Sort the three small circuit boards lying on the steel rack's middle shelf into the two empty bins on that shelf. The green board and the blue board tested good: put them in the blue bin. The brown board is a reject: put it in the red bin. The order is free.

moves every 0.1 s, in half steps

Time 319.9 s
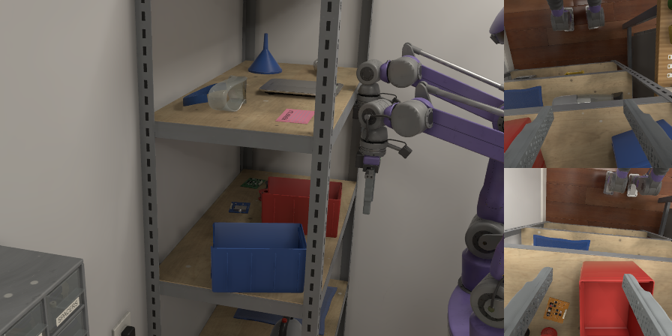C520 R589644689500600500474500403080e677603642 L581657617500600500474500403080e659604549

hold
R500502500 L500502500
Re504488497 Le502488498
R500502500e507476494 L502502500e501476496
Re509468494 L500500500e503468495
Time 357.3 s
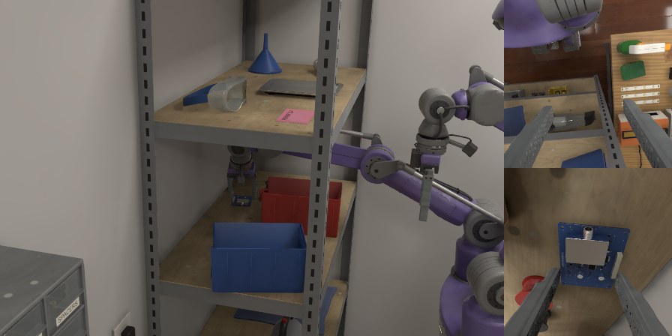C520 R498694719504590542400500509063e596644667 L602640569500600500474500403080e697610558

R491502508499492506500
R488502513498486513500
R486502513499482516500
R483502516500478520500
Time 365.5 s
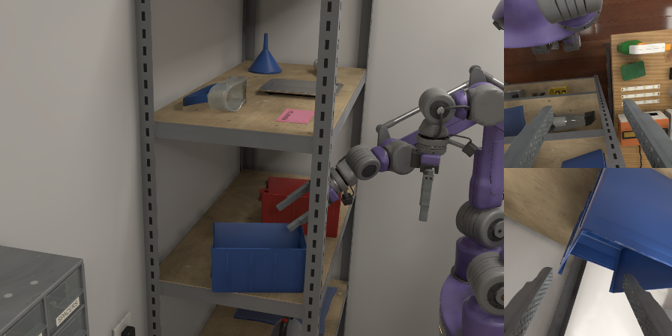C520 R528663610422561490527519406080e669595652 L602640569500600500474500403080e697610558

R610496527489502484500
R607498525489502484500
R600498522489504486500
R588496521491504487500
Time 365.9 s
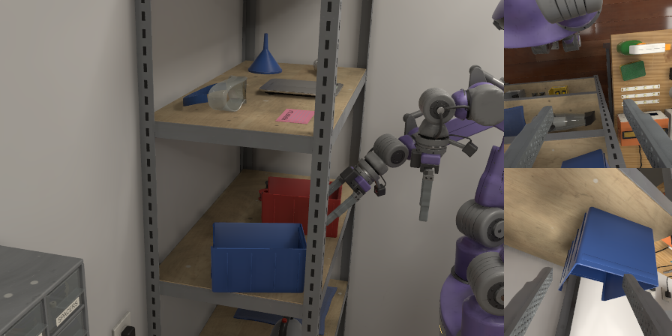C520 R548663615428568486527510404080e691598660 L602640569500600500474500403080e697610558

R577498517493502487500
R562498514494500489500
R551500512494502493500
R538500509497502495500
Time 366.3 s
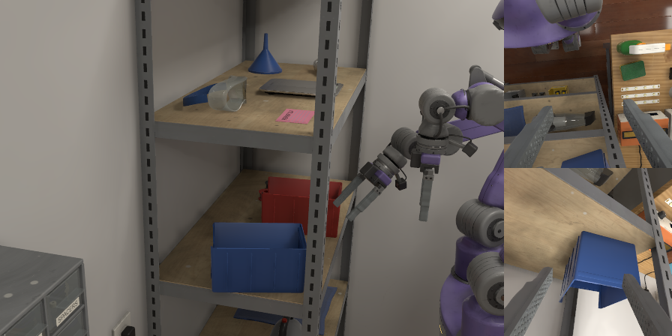C520 R565662619434573484526502403080e704603664 L602640569500600500474500403080e697610558

R526500505497500496500
R513500503
R504500501500500498500
R500500500
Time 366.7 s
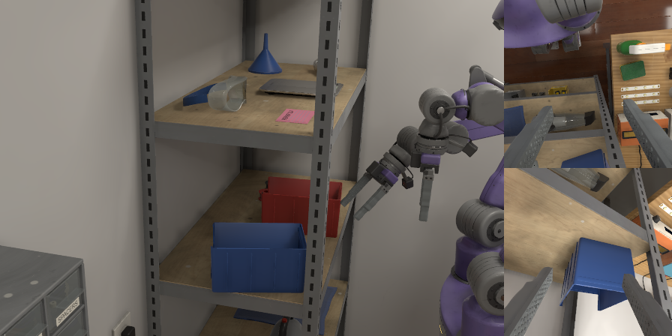C520 R569662620435574483526500403080e708604664 L602640569500600500474500403080e697610558

hold
hold
hold
hold
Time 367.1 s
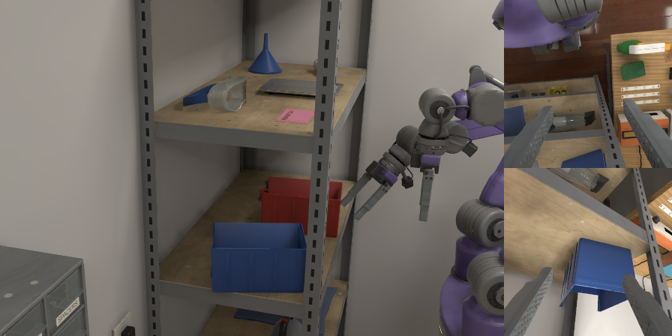C520 R569662620435574483526500403080e707604664 L602640569500600500474500403080e697610558

hold
hold
hold
hold
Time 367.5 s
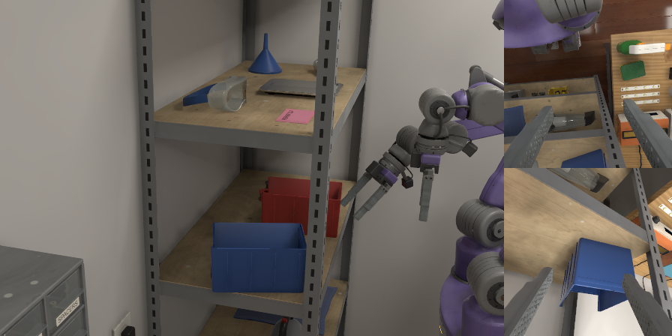C520 R569662620435574483526500403080e707604664 L602640569500600500474500403080e697610558

done
